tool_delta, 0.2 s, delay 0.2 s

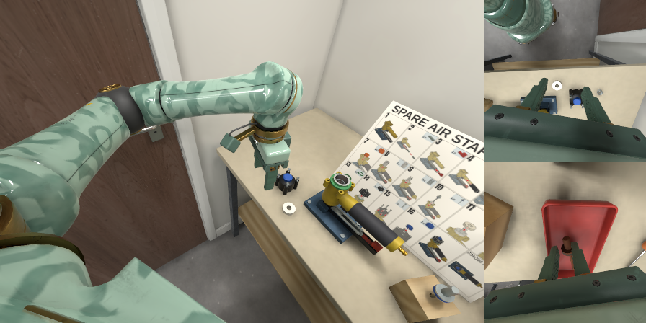R 590 517 -3, 17 97 -18, 73 0 68, 22. L 50 375 312, 0 100 0, -28 0 96, 60. Base. Camera 570, 0 73 68, 100 0 0

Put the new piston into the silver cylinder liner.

R515488414500504500517 L500500500 B500500500
